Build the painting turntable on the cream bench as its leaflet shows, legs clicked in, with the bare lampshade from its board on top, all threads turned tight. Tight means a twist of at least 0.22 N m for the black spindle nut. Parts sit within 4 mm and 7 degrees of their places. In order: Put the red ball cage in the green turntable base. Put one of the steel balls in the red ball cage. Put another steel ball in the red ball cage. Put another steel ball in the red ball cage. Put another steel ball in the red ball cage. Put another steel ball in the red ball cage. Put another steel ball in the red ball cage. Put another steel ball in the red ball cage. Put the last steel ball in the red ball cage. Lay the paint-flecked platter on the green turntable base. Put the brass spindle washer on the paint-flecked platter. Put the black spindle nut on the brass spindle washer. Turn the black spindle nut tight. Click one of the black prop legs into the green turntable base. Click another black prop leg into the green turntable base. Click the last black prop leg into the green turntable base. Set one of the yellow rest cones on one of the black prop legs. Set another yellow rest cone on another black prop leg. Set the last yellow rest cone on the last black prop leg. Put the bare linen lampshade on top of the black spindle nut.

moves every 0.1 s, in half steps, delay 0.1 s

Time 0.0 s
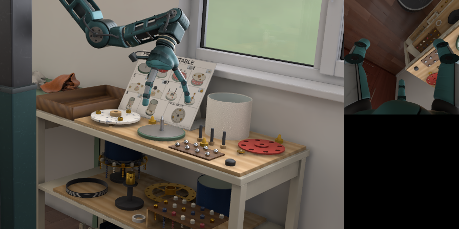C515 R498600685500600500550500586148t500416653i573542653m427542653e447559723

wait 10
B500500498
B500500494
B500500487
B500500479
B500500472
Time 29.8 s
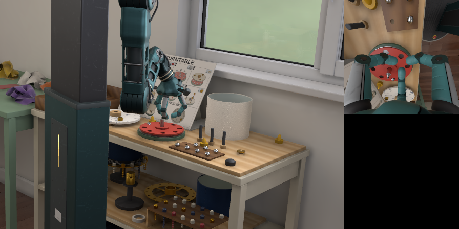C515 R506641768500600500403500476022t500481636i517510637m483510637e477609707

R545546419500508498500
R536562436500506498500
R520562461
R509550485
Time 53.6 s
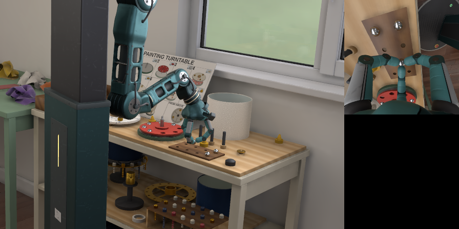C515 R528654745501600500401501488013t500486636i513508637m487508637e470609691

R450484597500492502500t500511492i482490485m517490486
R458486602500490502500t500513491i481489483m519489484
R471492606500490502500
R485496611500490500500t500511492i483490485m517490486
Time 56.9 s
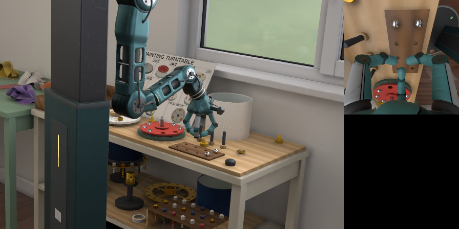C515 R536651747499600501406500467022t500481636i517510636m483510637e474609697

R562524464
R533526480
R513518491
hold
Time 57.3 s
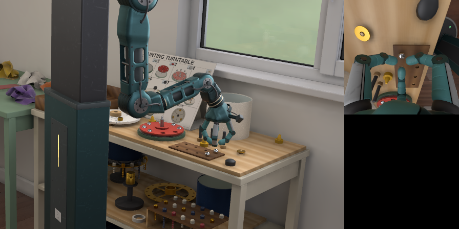C515 R550656739500600500406500465022t500481636i517510636m483510637e477610700

hold
hold
R500510502
R500520502t500503500i498499500m503498499
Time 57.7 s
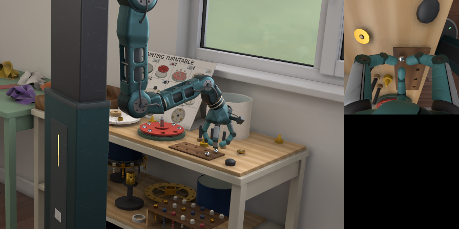C515 R550656739500600500406500465022t500481636i517510636m483510637e477610699

R498524500t500505500i496498500m505497499
R500522500t500505500
R500514500t500504500i496498500m504498500
Rt500501500i498499500m501499500
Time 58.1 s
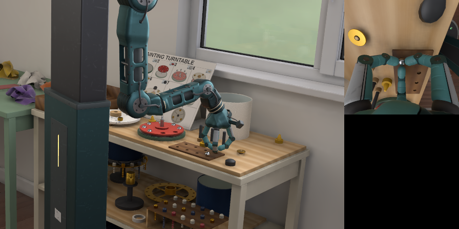C515 R550661739500600500406500465014t500486636i514508637m487508636e477610699

Rt500504497i493496495m507496495
R500500500t500509493i486492489m514492489
R498488500t500514488i480488481m520489481
R494476506t500514489
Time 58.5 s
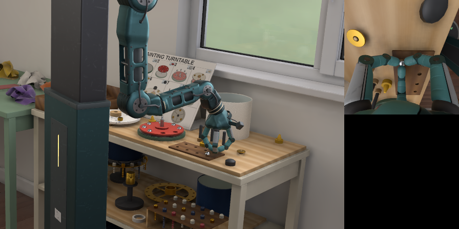C515 R550660739500600500406500465013t500486636i514508637m487508636e477610699

R473470520m520489482
R447472539i480488482
R426478556
R416482565m519489483
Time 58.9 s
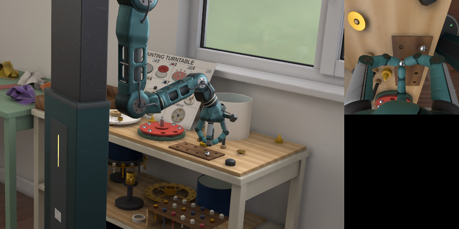C515 R542655745500600500406500465013t500486636i514508637m487508636e475610698

R412486567
R410490567t500513490i481489483
R410492567
R412494569
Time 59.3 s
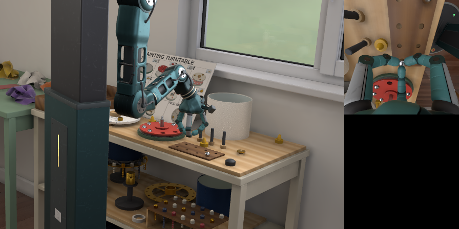C515 R521652760501600500406501465013t500486636i514508637m487508636e475610697

R412498569
R414502567
R429510552
R450516537
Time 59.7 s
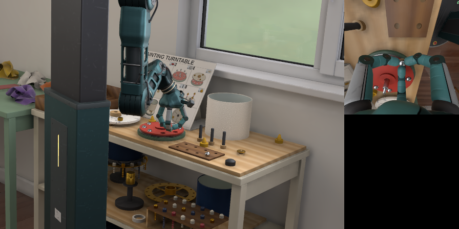C515 R504652773501600500406501466013t500486636i514508637m487508636e477609704

R475522518
R492522505
R500514500
hold
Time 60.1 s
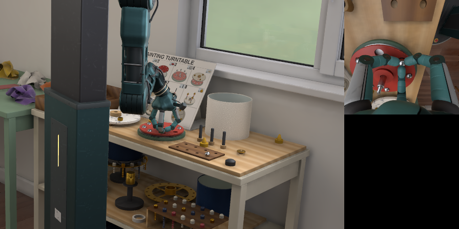C515 R501656776500600500406500465013t500486636i514508637m487508636e476609705

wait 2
Rt500507496i490494493m510494493
R500498500t500501500i499500500m501500500
Rt500499500i501500500m499500500
R500496500t500498500i502501500m498501500
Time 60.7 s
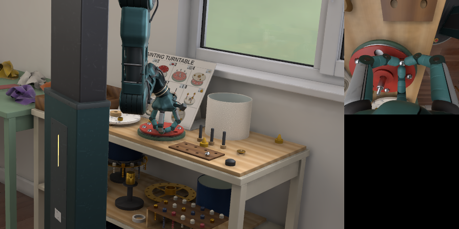C515 R501656776500600500406500465013t500486637i514508637m487508637e476609705

R500486500t500497500i503501500m497501500
R504476496t500495500m497502500
R519474479500502500500i502501500
R537480458500504500500
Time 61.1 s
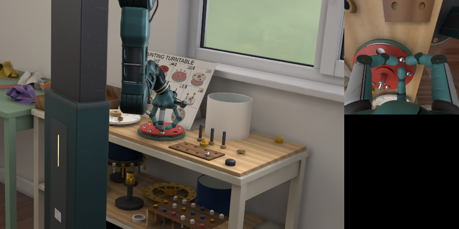C515 R502653775500600500406500465020t500482637i516509637m484509637e476609705

R552488439500506500500
R563492428500508500500
R569496422500508500500
R569500422500508500500
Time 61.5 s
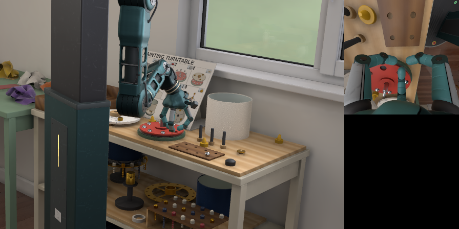C515 R515650760499600501404500471022t500480637i517510637m484509637e474609695

R569502422498508500500
R569504422498508498500
R569504422500508498500
R567506422500510498500
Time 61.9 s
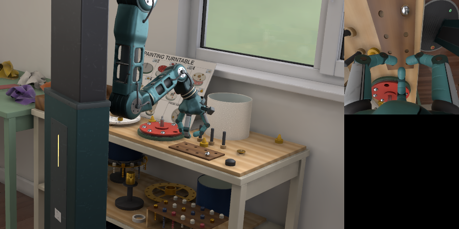C515 R529651744499600501403499476022t500480637i517510637m484509637e469609692

R565510426498508498500
R558518433498506498500
R541522456498504498500
R519522479
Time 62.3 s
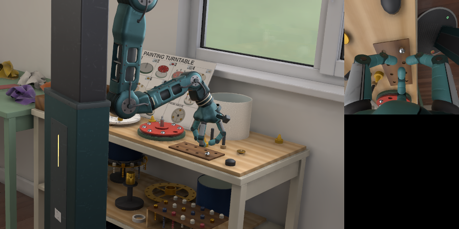C515 R540654731500600501402500481022t500480637i517510637m484509637e468609693

R506514492500502500500
R500504498500502500500
hold
hold
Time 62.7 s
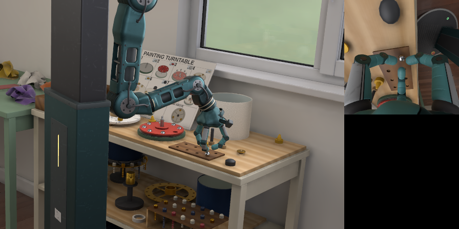C515 R542656730500600500402500482022t500480637i517510637m484509637e468609694

R500510500
R500520500t500504500i497498500m503499500
R500524500t500506500i495497500m504497500
R500522500
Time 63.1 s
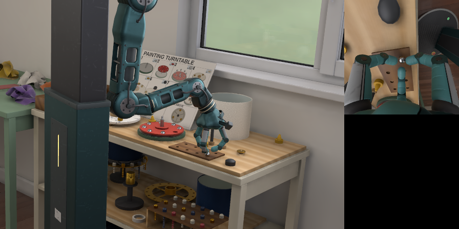C515 R542658730500600500402500482019t500482637i516509637m485509637e468609694

R500514500t500505500i495497500m505497500
Rt500501499i497498498m502499498
Rt500506495i489494491m510494492
R500502500t500511490i483490484m516491485
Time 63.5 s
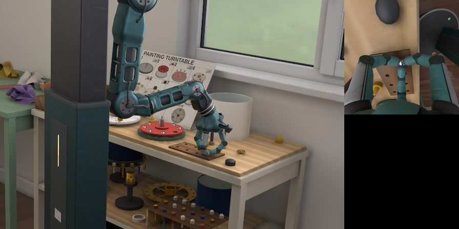C515 R542661730500600500402500482013t500486637i513508638m487508637e467609694

R500490502t500513490i481489483m518489484
R496476508i480489483
R484468529500506498500t500510493i484491487m515492488
R471472554500514500500t500509493i486492488m514492489
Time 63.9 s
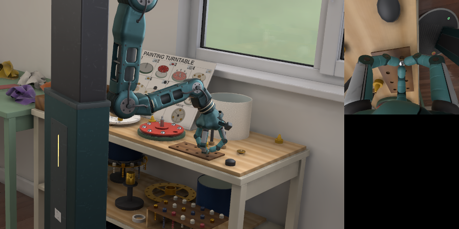C515 R540657732500600500401500484013t500486636i513508637m487508637e468609693

R457478577500520500500
R452482591500522500500i485491488
R448488597500522502500t500511492i483490486m516491487
R448490599500524502500t500512491i482490484m517490485
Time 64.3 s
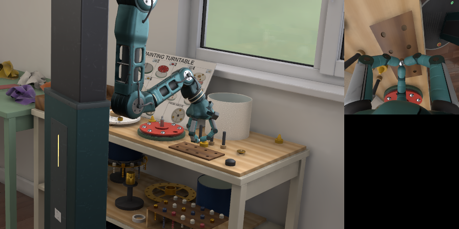C515 R532653747501600500400501496013t500486636i513508637m487508637e473609695

R446492599500524502500i481489483m518490484
R446494597500524502500
R448496595502522502500
R450500591502522500500
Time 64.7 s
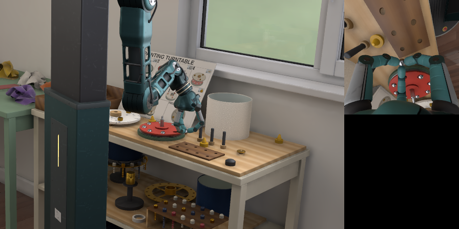C515 R521652767500600500401501514013t500486636i513508637m487508637e480609708

R459508576500518500500
R471516552500512502500
R484522527
R496522508t500511492i483490486m516491487
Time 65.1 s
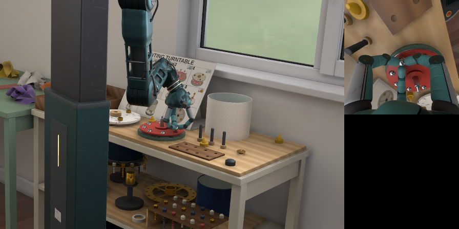C515 R513655782500600500403500525013t500486636i513508637m487508637e481606722

R500514500t500508494i486492489m513493490
R500506498
hold
hold
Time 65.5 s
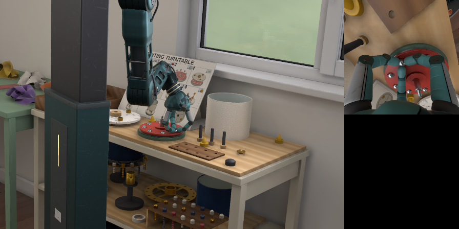C515 R513657782500600500403500525013t500486636i513508637m487508637e481606722

R502498500t500506496i489494492m510494493
Rt500502499i496498498m504498498
R500496500t500499500i501500500m499500500
R500494500
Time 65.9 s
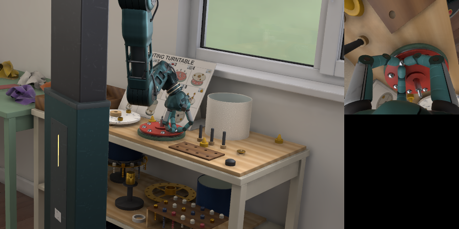C515 R513656782500600500403500525013t500486636i513508637m487508637e481606722

R498480502t500499500i501501500m499501500
R496462506500498500500t500495500i504502500m496503500
R483448523500488500500t500490500i508505499m491505500
R467444542500478500500t500485500i512507499m487507499
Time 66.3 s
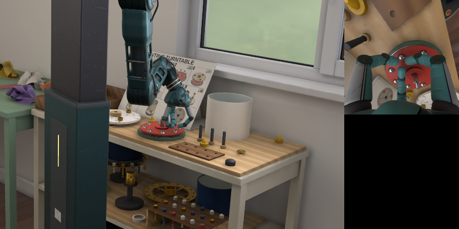C515 R511650784500600500402500521022t500481636i517510637m483510637e481605724

R454454559500470500500t500485502i513508502m487508502
R446472569498464500500t500490503m491505503
R443486573500462500500
R444494571500462500500
